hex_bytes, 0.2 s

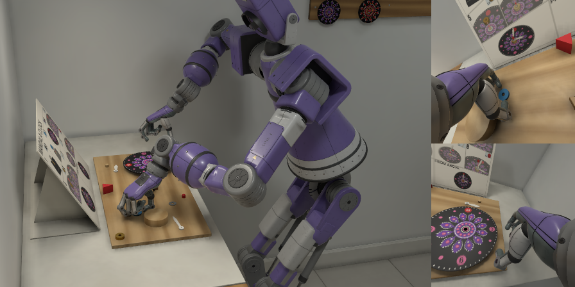R -191 861 1961, -3 98 -21, -99 0 15, 35, tips 16 13 111, 15 81 112, 6 44 74, -10 40 66. L -207 911 1533, 0 100 -1, 81 0 58, 22, tips 17 -21 107, 17 -73 108, 6 -43 74, -10 -40 66. Base. Camera 921, 1 40 92, 100 -3 0

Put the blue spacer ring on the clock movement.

800800800800800800A4C80080080080080080080080080080080080080280083C800800800C5C800800800800800800800800800800800800800800800
